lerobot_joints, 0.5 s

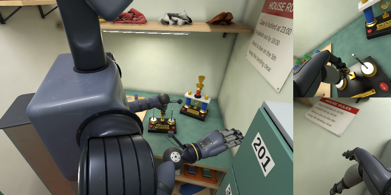R joints -11 13 -38 128 -70 -45 63, 469 -83 1138, 84 -2 -54, 54 -2 84, 96, tips 15 -12 123, 21 106 124, 4 106 125, -13 107 122, -28 104 102. L joints -4 21 -3 106 -17 -93 75, 423 403 916, 0 2 -100, -31 -95 -2, 0, tips 16 -40 124, 24 -53 125, 7 -54 125, -10 -43 56, -22 -41 51. Torso joints 879. Base. Camera 78 -361 1602, 24 80 -55, 96 -29 -1
{"right_j1.pos": -10.7, "right_j2.pos": 12.8, "right_j3.pos": -38.3, "right_j4.pos": 128.2, "right_j5.pos": -70.2, "right_j6.pos": -44.9, "right_j7.pos": 63.3, "right_grip.pos": 100, "right_thumb_x.pos": 15.0, "right_thumb_y.pos": -12.1, "right_thumb_z.pos": 123.0, "right_index_x.pos": 21.1, "right_index_y.pos": 105.7, "right_index_z.pos": 124.2, "right_middle_x.pos": 3.9, "right_middle_y.pos": 106.4, "right_middle_z.pos": 125.3, "right_ring_x.pos": -12.5, "right_ring_y.pos": 106.7, "right_ring_z.pos": 121.6, "right_little_x.pos": -28.2, "right_little_y.pos": 104.4, "right_little_z.pos": 102.2, "left_j1.pos": -3.5, "left_j2.pos": 20.5, "left_j3.pos": -2.6, "left_j4.pos": 106.2, "left_j5.pos": -17.1, "left_j6.pos": -92.7, "left_j7.pos": 75.0, "left_grip.pos": 0, "left_thumb_x.pos": 15.5, "left_thumb_y.pos": -40.0, "left_thumb_z.pos": 124.0, "left_index_x.pos": 24.3, "left_index_y.pos": -52.6, "left_index_z.pos": 125.2, "left_middle_x.pos": 6.6, "left_middle_y.pos": -54.2, "left_middle_z.pos": 124.8, "left_ring_x.pos": -9.9, "left_ring_y.pos": -43.2, "left_ring_z.pos": 55.7, "left_little_x.pos": -21.8, "left_little_y.pos": -41.5, "left_little_z.pos": 51.4, "t1.pos": 879.2, "forward.pos": 0.0, "left.pos": 0.0, "turn_left.pos": 0.0}

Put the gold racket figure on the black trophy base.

{"right_j1.pos": -10.6, "right_j2.pos": 12.8, "right_j3.pos": -38.3, "right_j4.pos": 128.2, "right_j5.pos": -70.2, "right_j6.pos": -44.9, "right_j7.pos": 63.3, "right_grip.pos": 100, "right_thumb_x.pos": 14.9, "right_thumb_y.pos": -12.0, "right_thumb_z.pos": 123.1, "right_index_x.pos": 21.1, "right_index_y.pos": 105.6, "right_index_z.pos": 124.3, "right_middle_x.pos": 3.9, "right_middle_y.pos": 106.3, "right_middle_z.pos": 125.3, "right_ring_x.pos": -12.6, "right_ring_y.pos": 106.7, "right_ring_z.pos": 121.6, "right_little_x.pos": -28.2, "right_little_y.pos": 104.3, "right_little_z.pos": 102.2, "left_j1.pos": -3.6, "left_j2.pos": 20.3, "left_j3.pos": -2.7, "left_j4.pos": 105.1, "left_j5.pos": -17.4, "left_j6.pos": -91.7, "left_j7.pos": 75.5, "left_grip.pos": 0, "left_thumb_x.pos": 19.4, "left_thumb_y.pos": -63.2, "left_thumb_z.pos": 113.9, "left_index_x.pos": 20.4, "left_index_y.pos": -40.2, "left_index_z.pos": 119.5, "left_middle_x.pos": 5.4, "left_middle_y.pos": -43.3, "left_middle_z.pos": 119.2, "left_ring_x.pos": -10.0, "left_ring_y.pos": -43.5, "left_ring_z.pos": 55.4, "left_little_x.pos": -21.4, "left_little_y.pos": -41.5, "left_little_z.pos": 51.4, "t1.pos": 879.1, "forward.pos": 0.0, "left.pos": 0.1, "turn_left.pos": 0.0}
